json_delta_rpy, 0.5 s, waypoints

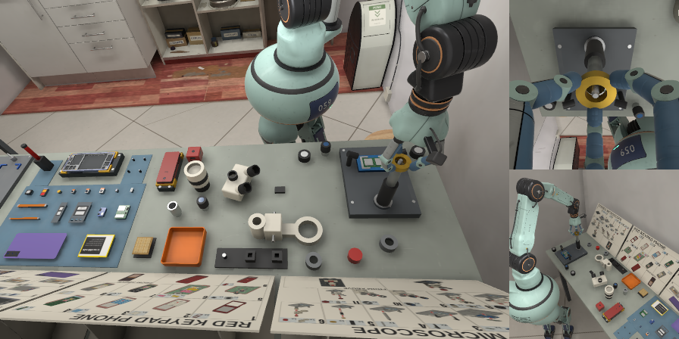R 438 -199 1015, 0 0 -100, -97 -24 0, 35, tips 0 -23 146, 23 13 146, -24 15 146. Base. Camera 549 -637 1514, -52 34 -79, 67 73 -13

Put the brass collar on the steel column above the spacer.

{"arm": {"position": {"x": -0.5, "y": 0.5, "z": -6.4}, "grip": 0.14, "thumb": {"thumb_x": 0.0, "thumb_y": 12.6, "thumb_z": -5.5}, "index": {"index_x": -16.0, "index_y": -8.9, "index_z": -7.0}, "middle": {"middle_x": 16.6, "middle_y": -9.4, "middle_z": -7.0}}, "base": {"forward": -0.2, "left": 0.0, "turn_left": 0.0}}
